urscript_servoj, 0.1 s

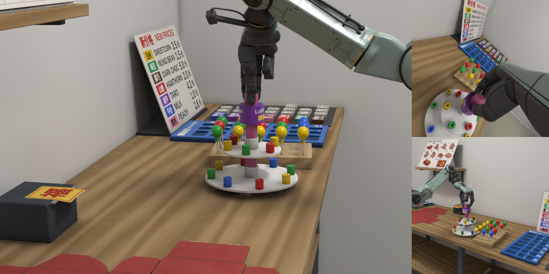R joints -2 26 95 -38 -108 63, 651 -99 1057, 1 1 -100, 21 -98 0, 22, tips 19 35 148, 30 76 149, 8 76 149, -13 52 68. Torso joints 777. Base. Camera 317 1330 1324, 28 -93 -24, -96 -29 -2
servoj([-0.0291, 0.4542, 1.6630, -0.6673, -1.8935, 1.0994])
rq_move(206)
set_thumb([0.019, 0.035, 0.148])
set_index([0.030, 0.076, 0.149])
set_middle([0.008, 0.076, 0.149])
set_ring([-0.013, 0.052, 0.068])
set_torso([0.777])
set_base([0.000, 0.000, 0.0000])

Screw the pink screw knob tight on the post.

servoj([-0.0411, 0.4952, 1.5932, -0.7057, -1.9622, 1.2239])
rq_move(240)
set_thumb([0.021, 0.050, 0.144])
set_index([0.029, 0.069, 0.147])
set_middle([0.008, 0.070, 0.147])
set_ring([-0.013, 0.051, 0.068])
set_base([0.000, 0.000, 0.0001])
